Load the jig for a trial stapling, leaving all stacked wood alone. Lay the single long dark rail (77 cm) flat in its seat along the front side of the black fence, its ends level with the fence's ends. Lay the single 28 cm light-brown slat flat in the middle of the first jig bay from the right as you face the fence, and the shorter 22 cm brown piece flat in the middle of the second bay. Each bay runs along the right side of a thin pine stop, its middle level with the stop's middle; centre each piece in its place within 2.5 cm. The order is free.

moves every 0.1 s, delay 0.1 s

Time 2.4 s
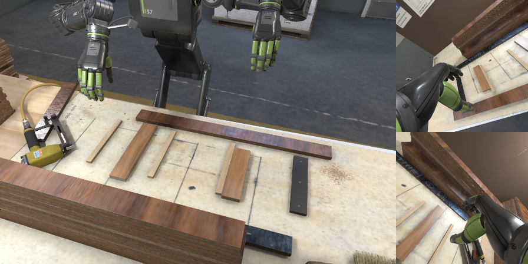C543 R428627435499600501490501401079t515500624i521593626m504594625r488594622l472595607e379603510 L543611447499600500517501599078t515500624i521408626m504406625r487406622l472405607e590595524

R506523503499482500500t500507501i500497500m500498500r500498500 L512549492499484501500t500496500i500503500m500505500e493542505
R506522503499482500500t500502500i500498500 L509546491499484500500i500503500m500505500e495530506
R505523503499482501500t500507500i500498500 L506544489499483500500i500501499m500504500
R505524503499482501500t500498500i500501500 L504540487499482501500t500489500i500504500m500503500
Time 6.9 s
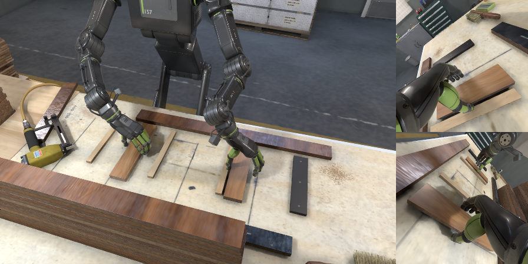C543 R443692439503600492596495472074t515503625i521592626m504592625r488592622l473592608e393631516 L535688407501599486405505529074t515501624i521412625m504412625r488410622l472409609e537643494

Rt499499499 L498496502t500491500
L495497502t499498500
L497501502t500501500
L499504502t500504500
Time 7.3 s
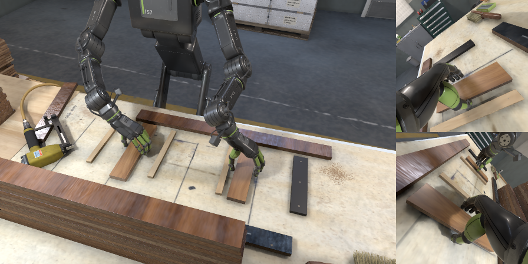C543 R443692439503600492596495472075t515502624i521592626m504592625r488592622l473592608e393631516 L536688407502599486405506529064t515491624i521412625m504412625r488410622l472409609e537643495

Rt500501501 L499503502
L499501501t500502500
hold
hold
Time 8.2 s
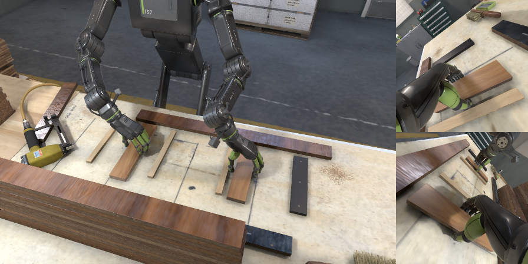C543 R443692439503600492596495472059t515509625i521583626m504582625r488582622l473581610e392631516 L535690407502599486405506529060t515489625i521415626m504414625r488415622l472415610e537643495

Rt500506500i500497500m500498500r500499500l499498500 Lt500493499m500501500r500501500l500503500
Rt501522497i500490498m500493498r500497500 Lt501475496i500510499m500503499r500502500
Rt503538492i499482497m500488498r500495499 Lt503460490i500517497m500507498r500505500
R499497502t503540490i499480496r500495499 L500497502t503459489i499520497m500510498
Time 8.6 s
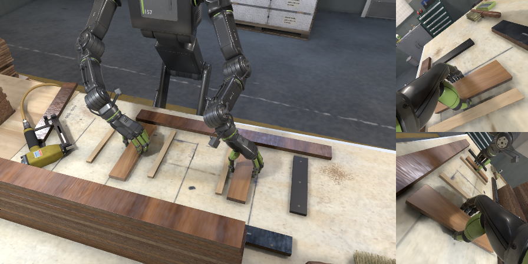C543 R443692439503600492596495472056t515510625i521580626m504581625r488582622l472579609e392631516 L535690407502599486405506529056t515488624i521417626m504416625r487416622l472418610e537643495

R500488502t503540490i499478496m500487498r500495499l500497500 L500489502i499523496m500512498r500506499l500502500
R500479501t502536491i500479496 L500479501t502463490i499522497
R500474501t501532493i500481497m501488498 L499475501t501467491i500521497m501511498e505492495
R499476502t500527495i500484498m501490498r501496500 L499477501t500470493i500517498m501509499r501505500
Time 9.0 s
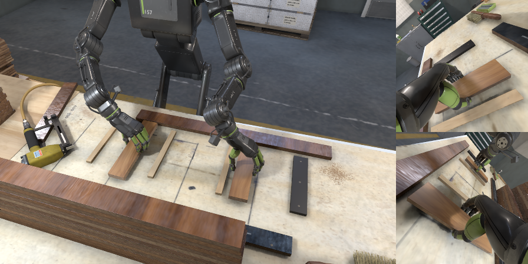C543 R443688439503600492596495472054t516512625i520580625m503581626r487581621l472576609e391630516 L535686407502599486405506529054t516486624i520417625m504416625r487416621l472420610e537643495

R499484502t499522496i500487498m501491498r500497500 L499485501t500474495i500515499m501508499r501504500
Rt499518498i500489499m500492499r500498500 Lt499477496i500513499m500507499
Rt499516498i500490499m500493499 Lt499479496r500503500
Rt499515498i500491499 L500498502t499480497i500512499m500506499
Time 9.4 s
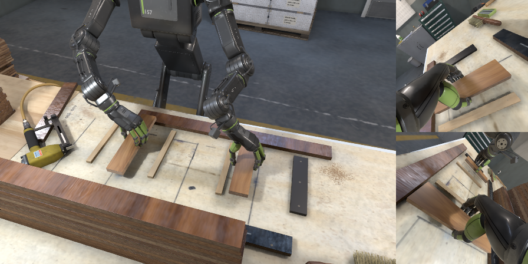C543 R443682439503600492596495472055t516511624i521580625m504580626r487580621l472576609e388628515 L535681407502599486404506529055t516486625i521417626m504416625r487416621l472420610e539641494

Rt499517498i500491499
Rt499521497i500489499m500493498 Lt500476495i500514498m501507499
Rt500524497i500488499m500492498 Lt500473494i500515498m501508499r501504500
Rt500525496i500487498r500497500 Lt501471494i500516498
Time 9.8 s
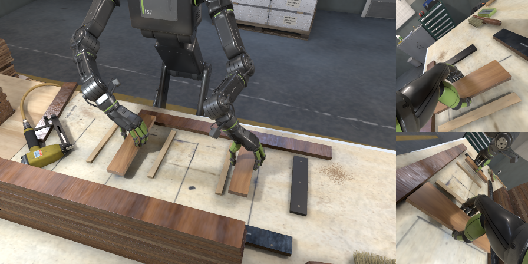C543 R443682439503600492596495472055t515510624i521580625m504580626r487580621l472576609e388628515 L535681407502599486405506529055t515487624i521417625m504416625r487416622l472420610e539641494

L499497501t501470494m500509499
L499496502t501471494
Rt500524497i500488499
Lt501473495i499515499m500508499
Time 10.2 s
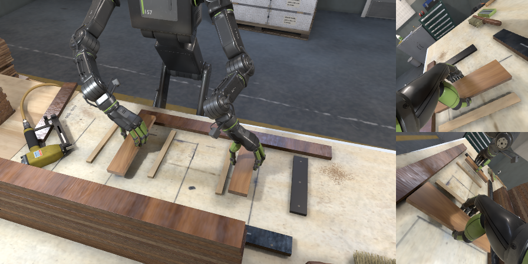C543 R443682439503600492596495472055t515510624i521580625m504580626r487580622l472576609e388628515 L535680407502599486405506529054t515487625i521417625m504417625r488416622l472420610e539641494

hold
Lt501474495i500514499
R500500501
R500506501t500522497
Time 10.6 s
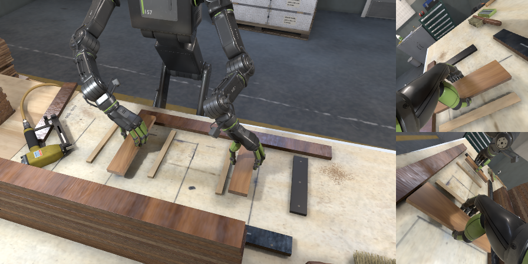C543 R443682439503600492596495472055t515510624i521580626m504580626r487580622l472576609e388628515 L535680407502599486405506529055t515487625i521417626m504417625r488416622l472420610e539641494

R500511502
R499513502e506502499
R499513501e507501499
R500512501e508502499
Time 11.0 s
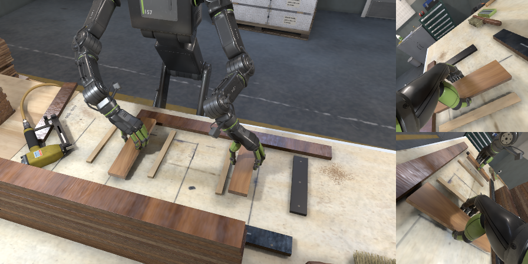C543 R443687439503600493596495472055t515510624i521580626m504580626r487580622l472576609e390630516 L535680407502599486404506529055t515487624i521417626m504416625r488416622l472420610e539641494

R500511502t500514499i500493499m500495499r500499500
Rt500502500i500499500m500499500r500499500
R499500502t500498500i500502500m500502500r500502500l500502500
Rt500497500i500504500m500504500r500504500l500504500
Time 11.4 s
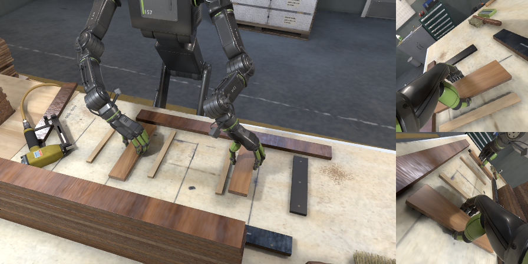C543 R443692439503600492596495472056t515509624i521580626m504580626r487580622l472576609e392631516 L535680407502599486405506529055t515487624i521417626m504416625r488416622l472420610e539641494

Rt500494500i500508500m500509500r500509500l500510500
Ri500507500m500507500l501511500
Rt500498500r500504500
Rt500501500
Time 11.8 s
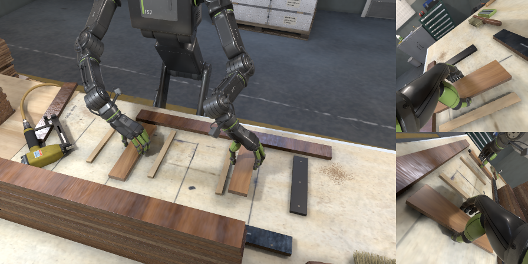C543 R443692439503600492596495472069t515504624i521587626m504588626r487588622l472585609e392631516 L535680407502599486404506529055t515487624i521417626m504416625r488416622l472420610e539641494

R500495502t500502500l500501500
R500486502l499502500
R499482502
R499488502
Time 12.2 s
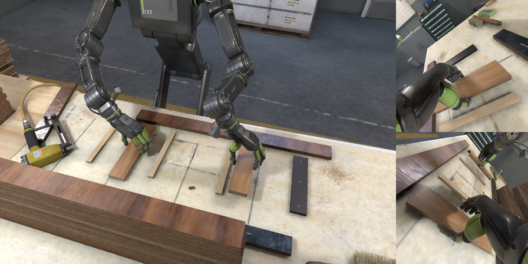C543 R443690439503600492596495472069t515505624i521589626m504589626r487589622l473590609e391630516 L535680407502599486404506529055t515487624i521417626m504416625r488416622l472420610e539641494

hold
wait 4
R500498502
hold
hold
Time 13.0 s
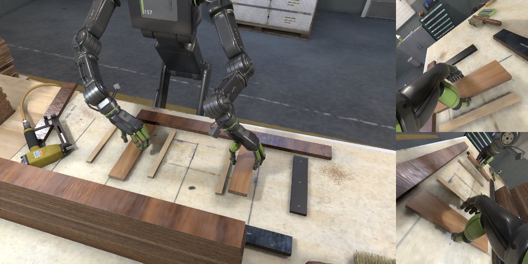C543 R443687439503600492596495472069t515505624i521589626m504589626r487589622l472589609e390629515 L535680407502599486405506529055t515487624i521417626m504416625r488416622l472420610e539641494

R498498500502500499500t500498500i500503500m500503500r500503500l500504498
R498498499504501499500
R499502499503501499500t500498500
R499508500502500499500
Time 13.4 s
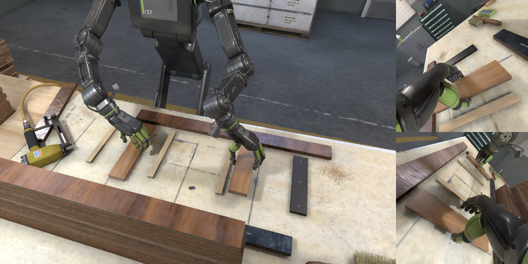C543 R443687438504600496596495471073t515503624i521591626m504591626r487591622l473590609e391628514 L535680407502599486405506529055t515487625i521417626m504416625r488416622l472420610e539641494

R499511501
R499511502
R499507503 Lt502474495r499504500
hold
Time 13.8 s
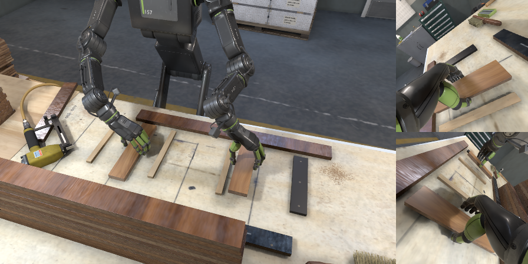C543 R443692438504600497596495471074t515503624i521591626m504592626r487592622l473589609e395629514 L535680407502599486404506529055t515487625i521417626m504416625r488416622l472420610e539641494

hold
Rt500506500i500495500m500494500r500494500l499496500
Rt500512500i500489500m500488500r500488500l499491500
Rr500488500
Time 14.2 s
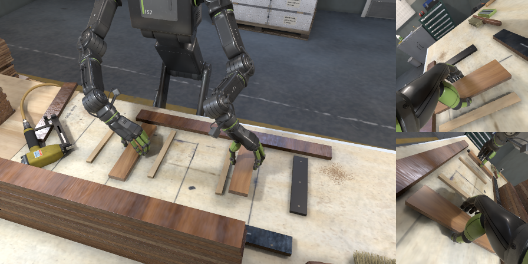C543 R442692438504600497596495471068t515505625i521589626m504589626r487589622l473586610e395629514 L535680407502599486405506529055t516487625i521417626m504417625r487416622l472420610e539641494

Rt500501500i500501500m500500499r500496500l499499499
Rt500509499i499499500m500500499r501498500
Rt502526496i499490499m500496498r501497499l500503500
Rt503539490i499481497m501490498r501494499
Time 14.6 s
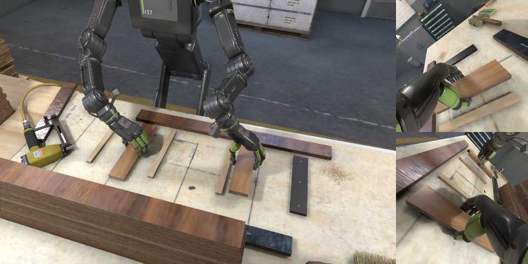C543 R442692438504600497596495471058t515511624i521584626m504584625r487583622l472583610e395629514 L535680407502599486404506529055t516487625i521417626m504417625r487416622l472420610e539641494

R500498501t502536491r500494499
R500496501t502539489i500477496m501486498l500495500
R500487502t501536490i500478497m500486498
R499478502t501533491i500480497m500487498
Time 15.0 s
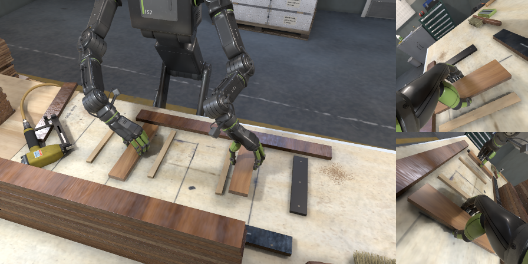C543 R443691438504600497596495471054t516514624i521583625m504583625r487583621l472581609e396629514 L535680407502599486405506529055t516487625i521417626m504417625r487416622l472420610e539641494

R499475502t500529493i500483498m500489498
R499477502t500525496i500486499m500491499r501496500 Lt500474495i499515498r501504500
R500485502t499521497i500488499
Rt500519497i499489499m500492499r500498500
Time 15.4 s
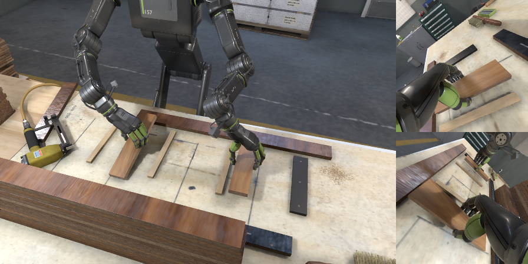C543 R442682438504600497596495471054t515514624i521583625m504583625r488578621l472579609e391627514 L535680407502599486405506529055t516487625i521417626m504417625r487416622l472420610e539641494

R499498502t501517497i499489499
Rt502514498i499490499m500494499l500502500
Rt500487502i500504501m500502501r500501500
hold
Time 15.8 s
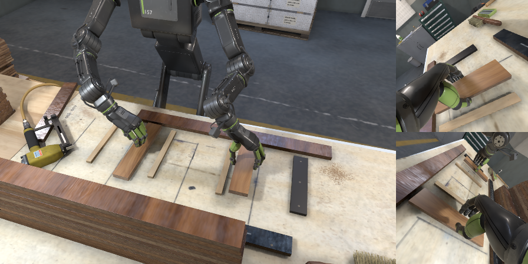C543 R442682438504600497596495471027t516531622i520572624m504575624r488576621l472580609e391627514 L535680407502599486404506529055t516487625i521418626m504417625r488416622l472420610e539641494

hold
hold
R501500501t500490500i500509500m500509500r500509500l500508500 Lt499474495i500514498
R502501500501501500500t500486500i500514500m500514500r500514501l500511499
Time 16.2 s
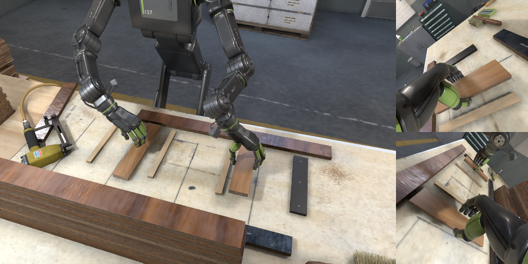C543 R442682438504600497596495471046t515517624i521577626m504578625r488578621l472581609e391627514 L535680407502599486404506529055t516487625i521418626m504417625r488416622l472420610e539641494

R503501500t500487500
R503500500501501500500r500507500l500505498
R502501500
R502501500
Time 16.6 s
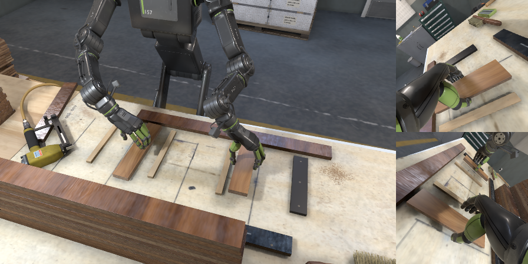C543 R444683437504600499595496470073t515503624i521591626m504591625r488592622l473591608e393626513 L535680407502599486404506529055t515487625i521418625m504417625r488416622l472420610e539641494

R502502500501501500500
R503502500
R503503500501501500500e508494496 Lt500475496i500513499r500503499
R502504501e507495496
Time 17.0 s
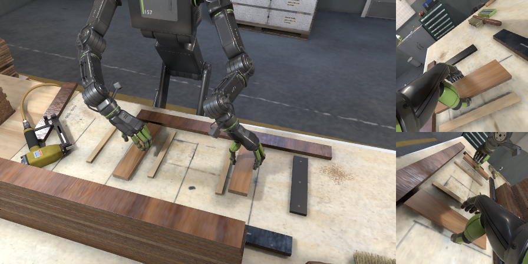C543 R445684437504600500595496469074t515502624i521591626m504591625r488592622l473590609e396626512 L535680407502599486405506529055t515487625i521418625m504417625r488416622l472420610e539641494

R501508501e509497497
R501513501e512498497 Lt500474495i500514499
R500515501500501500500e513498497 Lt500472494i500515498m501508498r500504500
R499513502e513499498
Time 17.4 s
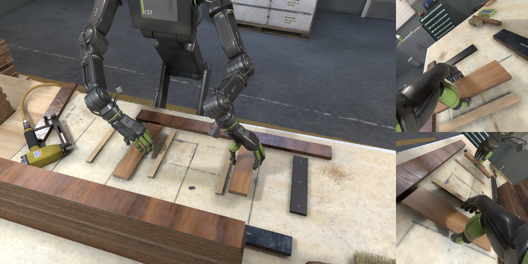C543 R446689436504600501595496468074t515502624i521591626m504591625r488592622l473590609e399624511 L535680407502599486405506529055t515487625i521418626m504417625r487416621l472420610e539641494

R499508502e510498498 Lt500471494
Re506498499 Lt501471494
hold
Rt499507500i500495500m500494500r500494500l500496500
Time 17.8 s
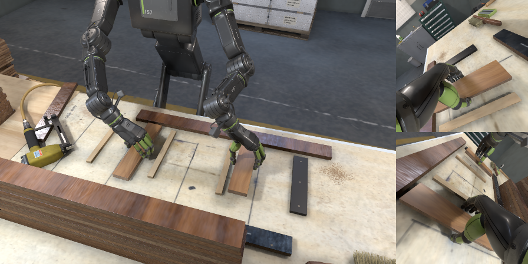C543 R446692436504600501595496468075t516502624i521591626m504591625r488592622l473590609e402624510 L535680407502599486404506529054t515487625i521418625m505417625r487416621l472420610e539641494

Rt499513500i500489500m500488500r500488500l500490500
Ri500489500m500488500r500488500l499491500
Rt500502500i500501500m501500500r500495500l499499499
Rt501510500i500498500m500500499r500498500l499502499
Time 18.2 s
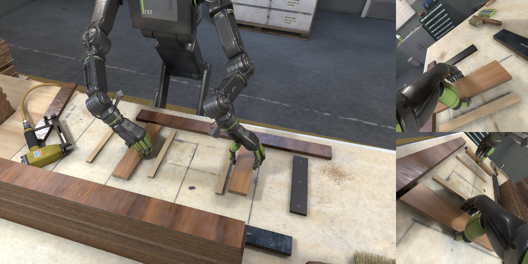C543 R446692436504600501595497468058t515509624i521582626m504581626r488581622l473580610e402624510 L535680407502599486405506529054t515487625i521418625m505417625r487416621l472420610e539641494

Rt502526497i500490499m500496499r500497500
Rt503540491i500480497m500490498r500495499
Rt503539490i500482497m500490498r500494499
R501498503t503541489i500478496m500487498l500496500
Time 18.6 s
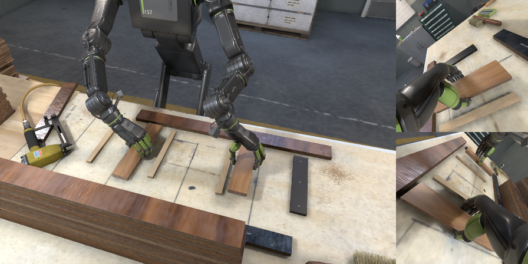C543 R445692436503600501595497468054t515512624i521581625m504582625r487582622l472582609e402624510 L535680407502599486405506529054t515487625i521418625m505417625r487416621l472420610e539641494

R501489503t503539489
R500479502t502536491i500479497l500496500e486492499
R499474502t501532493i500483498m501489498e484488498 L499497502
R499475503t500527494i500485498m501491498r501495500 Lt502472494
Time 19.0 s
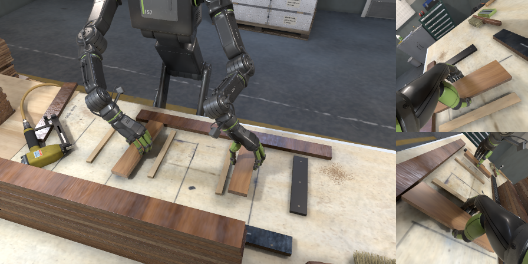C543 R446689436504600501595497468054t516513625i521582626m503582625r487581621l472578609e398623510 L535680407502599486404506529054t515487625i521418625m505417625r487416621l472420610e539641494

R499484503t499523496i500487499m501492499r501496500
Rt498520497i500489499m500493499
Rt498519497r500497500
hold
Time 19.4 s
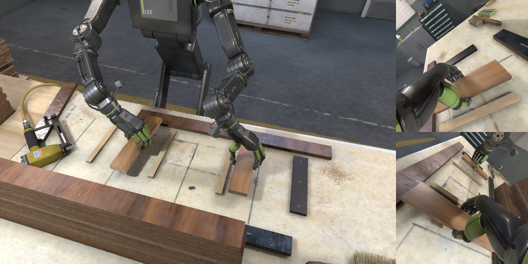C543 R446683436504600501595497468055t516512624i521581626m504582625r488582622l472577609e394620510 L535680407502599486405506529054t516486625i521417625m505417625r487416621l472420610e539641494

R497498503t500523497i499488499
R486497507500498500500t500527495i499486498m500491498r500496499 Lt501474495m500508499
R471497513499497500500t501529494i499485498r500495499
R458498518499497500500t501530494i500484498m501490498
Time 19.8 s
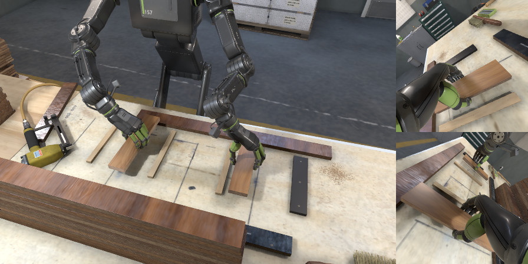C543 R442682438504600500595497469055t515512624i520581626m504581625r488582622l472577609e391620511 L535680407502599486404506529054t516487625i521417625m504417625r487416621l472420610e539641494

R450498521500496500500
R448497522500495500500t500529494i500485498e463499518 Li499514499
R448497522499495500500m500491498e464498519
R448497522499496500500e467498520
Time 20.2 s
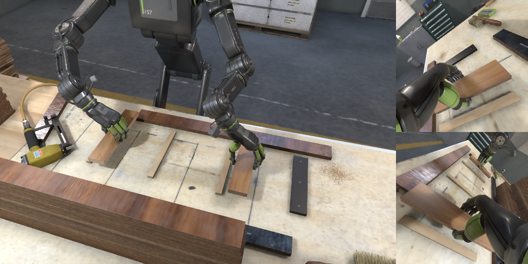C543 R421682446504600499597496475054t515512624i521581626m504581625r487581621l472577609e374622518 L535680407502599486405506529055t516486625i521417625m504417625r487416621l472420610e539641494

R449498522500496500500t500528495i500486498e473499519
R457498518500496500500e480498515
R468498514500497500500
R483498508t500527495m501492499
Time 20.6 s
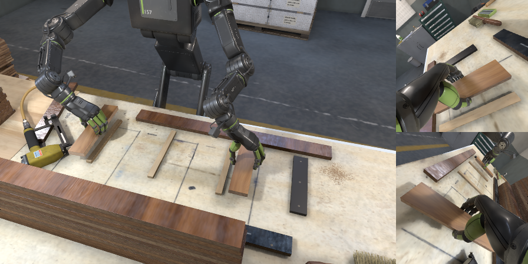C543 R401682454504600499598496481054t515512624i521581625m504581625r487581621l472577609e361621527 L535680407502599486404506529055t516486625i521417626m504417625r487416621l472420610e539641494

R495498503t500526495i500487498
R500498501
R500498501
R500499501
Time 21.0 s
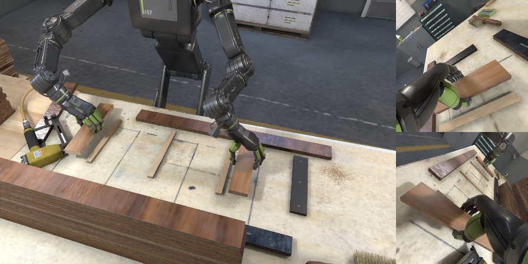C543 R398682455504600499598496482054t515512624i521581625m504581625r487581621l472577609e359621529 L535680407502599486404506529055t516486625i521417626m504417625r487416621l472420610e539641494

R500506501501500500500
R501513500502501499500
R501517500502501499500
R500517500
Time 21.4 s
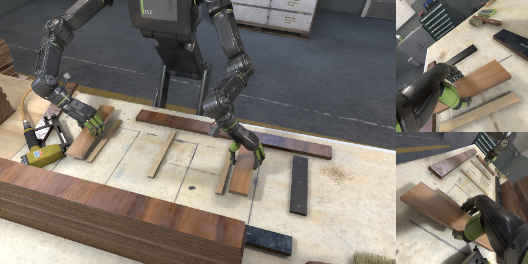C543 R399686455505600501598496481054t515512624i521581625m504581625r487581621l472577609e360622528 L535680407502599486405506529055t516486625i521417626m504417625r487416621l472420610e539641494

R500514501
R500511502t500519497i500490499m500494499r500497500 Lt500473494i500515498
R500506502t500507500i500497500m500498500r500499500
Rt500499500i500501500m500502500r500501500l500501500
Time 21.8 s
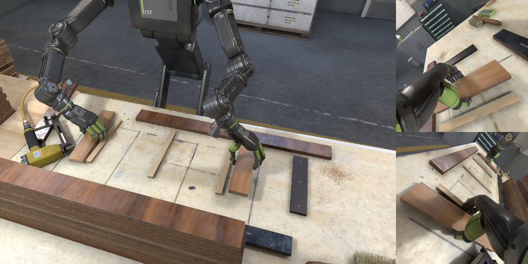C543 R399692455505600501598496481055t515511624i521581625m504581625r487581621l472577609e364625527 L535680407502599486405506529055t516486625i521417626m504417625r487416621l472420610e539641494

Rt500498500i500504500m500504500r500504500l500504500
Rt500496500i500506500m500506501r500506500l500506500
Rm500506501r500504500
Ri500502500m500507501 Lt500474495r501504500
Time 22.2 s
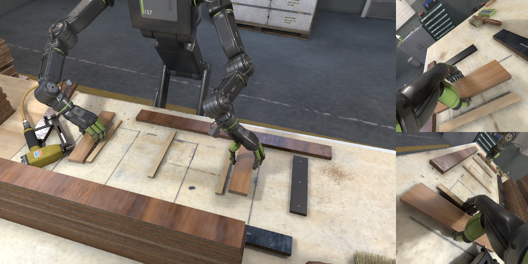C543 R398692455505600501598495481060t515508624i521584625m505581625r488583621l472581609e364626527 L535680407502599486405506529054t516486624i521417625m504417625r487416621l472420610e539641494

Rm500507501r500503500
R502500501m500508501r500503500
R501498501499499496500i500501500
R501496501497500491500m500509501r500503500
R503496500497502491500m500509500 L500498501
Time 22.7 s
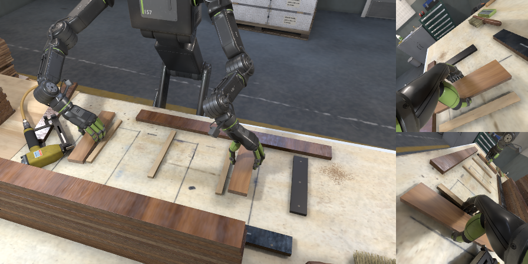C543 R398692455507600500598493481064t515505625i521586625m505584625r488586621l472583609e364626528 L535680407502599486405506529055t515487625i521417625m504417625r488416622l472420610e539641494

R507497499499504494500r500499500 Lt500475495i500514499
R510498498500505497500t500501500
R510499497500505499500m500497500
R506499498500503499500m500494500
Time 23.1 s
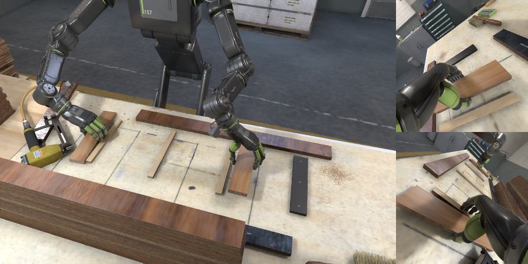C543 R401691453517599497596483476070t515504624i521586625m505592625r488587621l472583609e363628529 L535680407502599486404506529055t515487624i521417626m504416625r488416622l472420610e539641494

Rt500503500
hold
R500499502t500504500
Rm500499500
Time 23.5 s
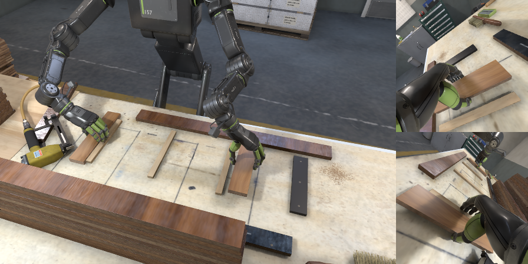C543 R402691453517598497595482474067t516504624i521586625m505587625r488586621l472583609e364629529 L535680407502599486405506529055t515487624i521417626m504416625r488416622l472420610e539641494

hold
R498491502500500500500 L492498504
R495478504t500500499i500502500m500502500r500502500l500502500e490488502 L479499509
R486469511500503500500t499494500i500507500m500507500r500507500l500512498 L464500513
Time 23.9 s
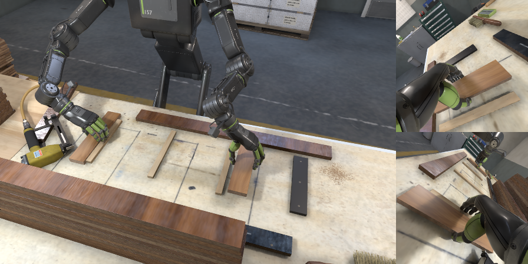C543 R402690453517598497595483474065t515506624i521586625m505586625r488586621l472583609e363628530 L534680407502599486404506529055t515487624i521417626m504416625r488416622l472420610e539642494

R476467522500508500500r500507500 L454500516
R469469531500511500500m499505500 L449500519
R466471535500512499500t500499500 L448499519
R466473535500512499500 L448500519e472506498
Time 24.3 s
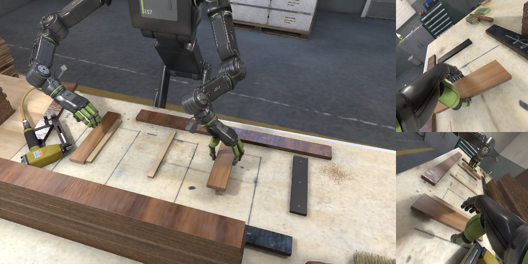C543 R393677461516599495592483465077t514500624i521593625m505592625r488593621l472595607e349622542 L516680414502599485404506529055t515487624i521417626m504416625r488416622l472420610e531645495

R468475534500512500500e472481545 L450501518e470504498
R473478530500511500500 L450501518e468503499
R479482523500509499500 L450500517500499500500
R487489514501505499500 L450501517
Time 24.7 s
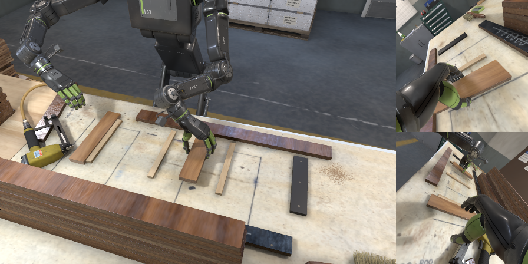C543 R379666475515598492584483449078t515500624i521593625m504593625r488593621l472595607e337614562 L494681422502599485404506529055t515487624i521417626m504416625r488416622l472420610e518648495

R495495506 L450501518
L450501518e459500507
L450501518e455499511
L451501518e456495511
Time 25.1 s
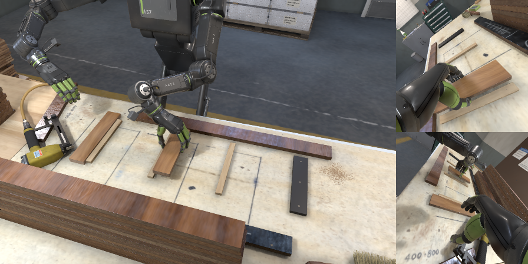C543 R375664478516598492581482445078t515500624i521593625m504593625r488593621l472595607e335612567 L474681428502599485404507528055t515487624i521417626m504416625r488416622l472420610e502648497

L452501518e461489506
L464507514e474489501
L482515507e488493499
L496517503e497497498
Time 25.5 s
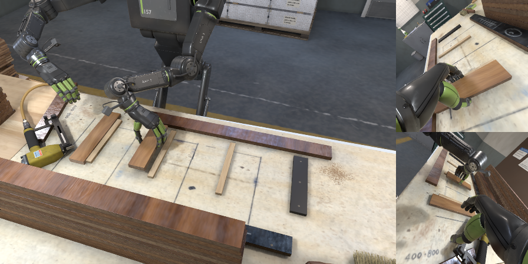C543 R375664478516598492582482445078t515500624i521593625m504593625r488593621l472595607e335612566 L451683436502599484404507528055t515487624i521417626m504417625r488416622l472420610e486645500

L501514501r500503500e500498498
L502509501500499501500t500488499i500506500m500504500r500502500e500498499
Lt500501500i500499500m500499500r500499500
L502503501t500503500i500498500m500498500r500498500l500497500
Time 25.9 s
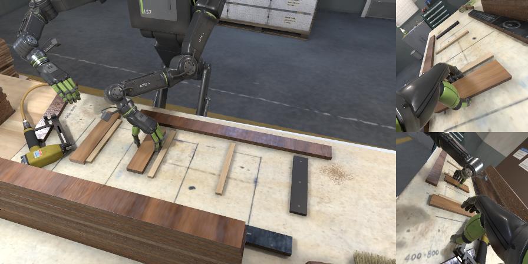C543 R376664478516598492582482445078t515500624i521593625m504593625r488593621l472595607e335612566 L450689437502599484404506527055t515487624i521417626m504416625r488415622l472420610e485644499

Lt500504500i500496500m500496500r500496500
Lr500496500
Lt501503500r500498500
L501501502499500496500t501504500i500501500m500502500r500502500l500499500
